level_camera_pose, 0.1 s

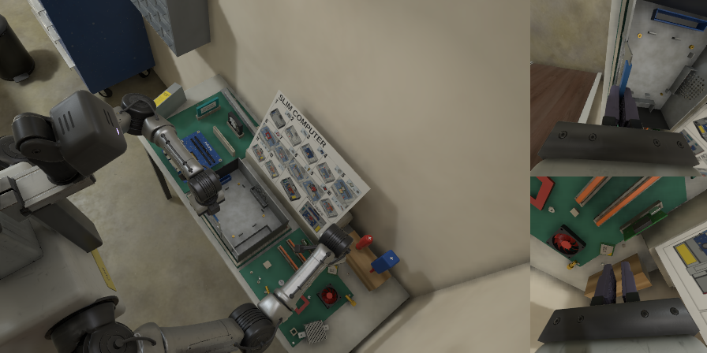R 297 1136 288, 14 99 4, -22 -1 98, 12. L -95 1098 418, 0 100 0, 80 0 60, 5. Base. Camera 1254, 7 90 44, 100 -8 0
R574784322514599504478499598012 L476774355500600500580500560005 B500500500

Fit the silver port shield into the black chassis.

L476778355500600500580500560000
